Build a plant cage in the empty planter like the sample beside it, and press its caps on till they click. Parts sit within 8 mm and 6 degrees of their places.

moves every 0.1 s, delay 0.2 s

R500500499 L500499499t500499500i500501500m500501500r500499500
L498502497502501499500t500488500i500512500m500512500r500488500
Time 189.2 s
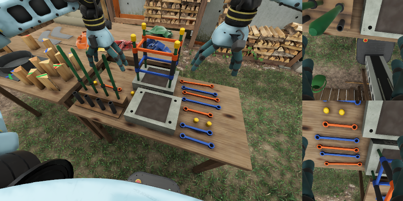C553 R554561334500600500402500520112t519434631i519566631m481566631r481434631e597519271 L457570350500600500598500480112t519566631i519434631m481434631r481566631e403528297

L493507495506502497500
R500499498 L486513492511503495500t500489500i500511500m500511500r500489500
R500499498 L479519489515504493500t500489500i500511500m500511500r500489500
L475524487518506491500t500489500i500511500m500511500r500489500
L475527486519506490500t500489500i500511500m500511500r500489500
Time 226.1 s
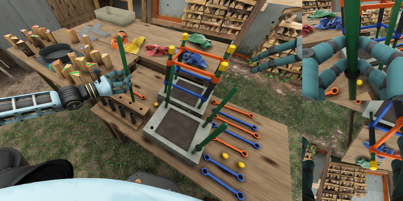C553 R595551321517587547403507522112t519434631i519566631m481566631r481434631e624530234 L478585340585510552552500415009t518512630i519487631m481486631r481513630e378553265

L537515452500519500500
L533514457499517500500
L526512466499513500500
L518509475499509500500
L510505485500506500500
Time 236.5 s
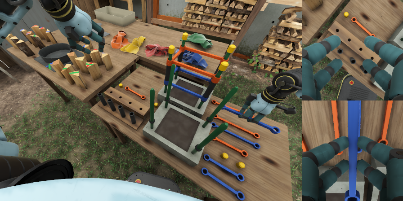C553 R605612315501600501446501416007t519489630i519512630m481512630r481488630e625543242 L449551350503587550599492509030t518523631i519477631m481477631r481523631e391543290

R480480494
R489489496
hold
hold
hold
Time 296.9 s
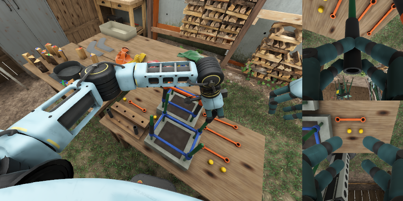C553 R610582303500600500585500447025t519479631i519521631m481521631r481480631e627547231 L564608313544590499505499600001t518511628i519494626m481482630r481517631e463563311

L498548498t500493497i500510496m500517494r500483493
L498534499t500491497i500513495m500518493r500482493
L498523499t500494498i500509496
Li500504498
L498504499t500504501i500495502m500508497r500492497
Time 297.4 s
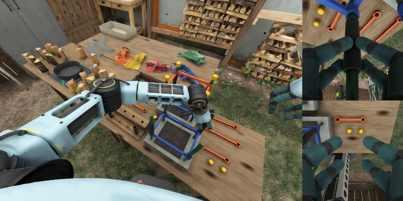C553 R610582303500600500585500447025t519479631i519521631m481521631r481480631e627547231 L564630313544590499505499600000t518509627i519496626m481483630r481517630e464572309

Lt500508503i500489504m500502499r500498499
hold
Lt500501500i500499500m500510497r500490497
Lt500492497i500510496m500517494r500483494
Lt500491496i500512494m500518493r500482492
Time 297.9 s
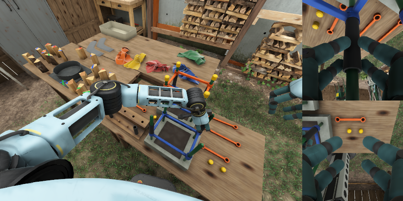C553 R610582303500600500585500447025t519479631i519521631m481521631r481480631e627547231 L564632313544590499505499600012t518516630i519487629m481482630r481517630e464573309

Li500509496r500483493
L498499499t500498499i500504498r500483493
Lt500504502i500495502m500508497r500492497
Lt500508503i500489504m500502499r500498499
hold
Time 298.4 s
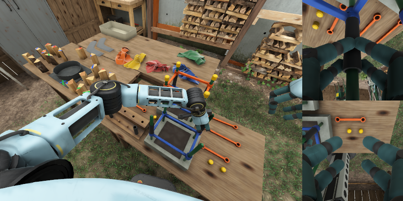C553 R610582303500600500585500447025t519479631i519521631m481521631r481480631e627547231 L564632313544590499505499600000t518509627i519495626m481483630r481517630e464573309

Lt500501500i500499501m500510497r500491497
Lt500493497i500510496m500517494r500483494
Lt500491497i500513495m500518493r500482493
Lt500494498i500509496
Li500504498
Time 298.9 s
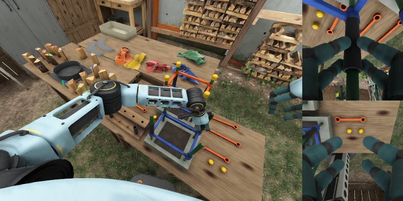C553 R610582303500600500585500447025t519479631i519521631m481521631r481480631e627547231 L564632313544590499505499600000t518509627i519495626m481483630r481517630e463573309

Lt500501500i500501499m500514494r500485494
L499498499t500508502i500491503m500505498r500495498
L499492499t500516504i500480505m500493501r500507501
L499482499t500517503i500478505m500489501r500511501
L498467500m500489501r500512501
L498452500i500491501m500493500r500508500
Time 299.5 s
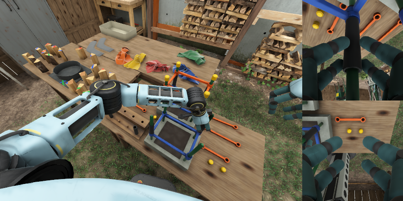C553 R610582303500600500585500447025t519479631i519521631m481521631r481480631e627547231 L564630313544590499505499600026t518523631i519481630m481478631r481521631e463572309

L498442499m500497500r500503500
L499436498
L489440499500499500500
L472451499499497500500
L454465500499495500500
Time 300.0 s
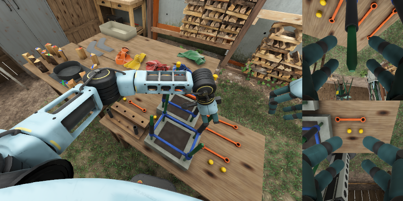C553 R610582303500600500585500447025t519479631i519521631m481521631r481480631e627547231 L562604313544590499504499600039t518528631i519472631m481472631r481528631e462561312

L441477501500493500500
L435485501500492500500e440494505
L433489501500492500500e437495500
L433491503499492500500e436496495
L433494506499492500500
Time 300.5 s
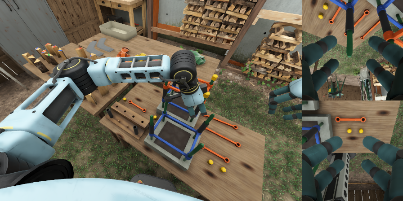C553 R610583303500600500585500447025t519479631i519521631m481521631r481480631e627547231 L537595314545589505493499600040t518528631i519472631m481472631r481528631e440558315

L433498510499492500500
L433502515499492500500
L434508519499492501500
L437514522500492501500
L441522521500492500500
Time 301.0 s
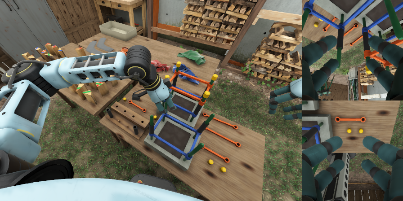C553 R610582303500600500585500447025t519479631i519521631m481521631r481480631e627547231 L509594320545589510481499598040t518528631i519472631m481472631r481528631e411557307

L446533518500492500500
L453543512500491500500
L462552506500491500500
L470558500500491500500e481508477
L475561497500491500500
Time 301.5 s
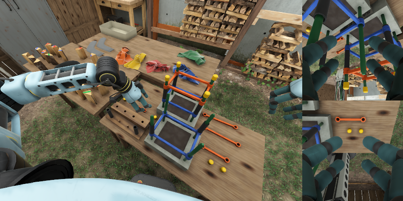C553 R610582303500600500585500447025t519479631i519521631m481521631r481480631e628547231 L488611327544589515468500595040t518528631i519472631m481472631r481528631e393561293

L478563495500491500500
L479563495500490500500
L479563495500490500500
L479563494501491500500
L480561494501491500500
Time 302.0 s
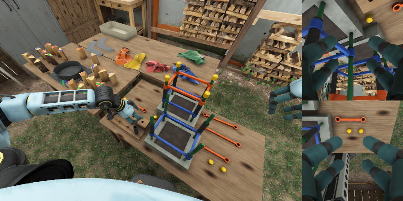C553 R610582303500600500585500447025t519479631i519521631m481521631r481480631e627547231 L480636326542588520456500590040t518528631i519472631m481472631r481528631e389566286

L481558494500492500500
L484549495500493500500
L488536497500495500500e504511499
L492522498501496500500e503506501
Le502503501
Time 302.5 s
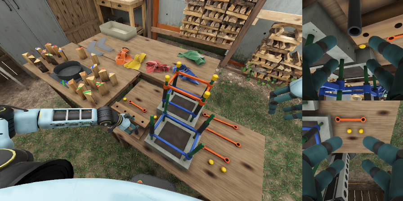C553 R610582303500600500585500447025t519479631i519521631m481521631r481480631e628547231 L472660324540588525446500584040t518528631i519472631m481472631r481528631e390573283

hold
L500500499500500500500
hold
hold
hold
hold
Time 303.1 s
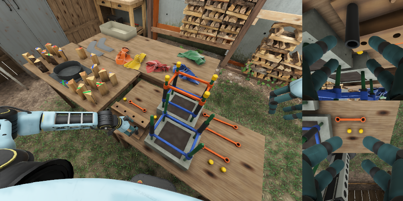C553 R610582303500600500585500447025t519479631i519521631m481521631r481480631e627547231 L471663324539588526445500583040t518528631i519472631m481472631r481528631e390574283

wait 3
L500508499
L501517499
L500525499
L500527499t500494500i500506500m500506500r500494500
L499524499t500488500i500512500m500512500r500488500
L500519498t500488500i500512500m500512500r500488500
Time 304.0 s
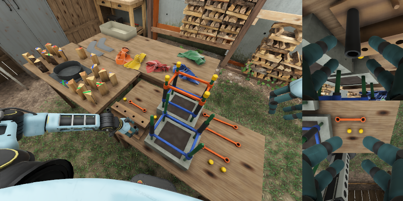C553 R610582303500600500585500447025t519479631i519521631m481521631r481480631e627547231 L471670324539588526445500584038t518527631i519473631m481473631r481527631e393578284

Lt500498499i500504499m500504499r500496499
L500505499t500496498i500509497m500509497r500491497
Lt500492497i500514494m500516494r500484494
Lt500489496i500517493m500519492r500481492
L499500499i500511495m500518493
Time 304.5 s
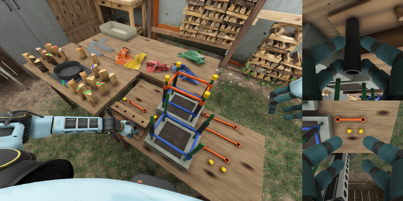C553 R610582303500600500585500447025t519479631i519521631m481521631r481480631e627547231 L472675324539588526445500583005t518512629i519491627m481482630r481518631e394581284

L499498499t500497499i500505498r500482493
L499488499t500501501i500499501m500514495r500486495
L500476500t500507503i500490504m500504499r500496499
L500461500t500507502i500489504m500503499r500497499e489479500
L503451501500501500500t500502500i500497501m500510497r500490497
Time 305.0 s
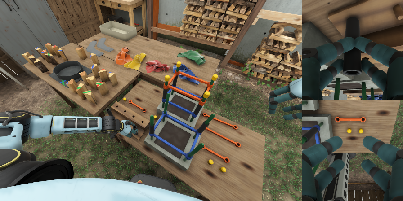C553 R610582303500600500585500447025t519479631i519521631m481521631r481480631e627547231 L471672324539588526445500583001t518511628i519494627m481482630r481518630e393579283

L512447508500504500500t500494497i500509496m500517493r500482493
L524448515500507500500t500492497i500512495m500519493r500481493
L533450522500510500500i500509496m500518493
L539450525500512500500
L540449523500513499500t500504502i500494502m500509497r500491497e522491529
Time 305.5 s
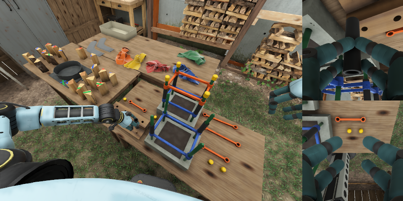C553 R610582303500600500585500447025t519479631i519521631m481521631r481480631e628547231 L478650329541588524451500587000t518509627i519496626m481482630r481517630e392572287

L541447518500514499500t500508503i500489504m500503499r500497499
L540445511500514499500r500497499
L539444504500514500500t501500500i500499501m500510497r500490497
L538443497500513500500t500492497i500510496m500518493r500483493
L537442491500513500500i500512495m500519493r500481493
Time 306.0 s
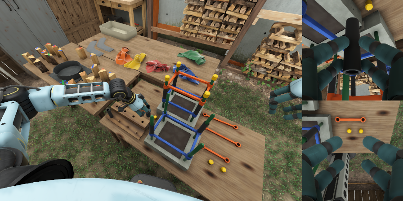C553 R610582303500600500585500447025t519479631i519521631m481521631r481480631e627547231 L496627336545588514469500595012t519515630i519487629m481481630r481518631e401567298

L536442487500513500500m500518493r500482493
L536443484500513499500i500504498e527481520
L536446479500513499500t500504501i500495502m500509497r500491497
L537450472500514499500t500508503i500489504m500503499r500498499
L537458463500515500500
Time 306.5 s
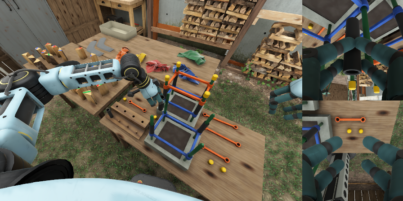C553 R610582303500600500585500447025t519479631i519521631m481521631r481480631e627547231 L512602331547588506488500599000t519510627i519495626m481482630r481517630e413560308

L536465455500515500500t500500501i500499501m500510497r500490497
L534474448500514500500t500492497i500510495m500517493r500482493
L532481443500513499500i500513495m500518493r500481493
L531485441499513499500i500509496
L530488440499513499500i500504498
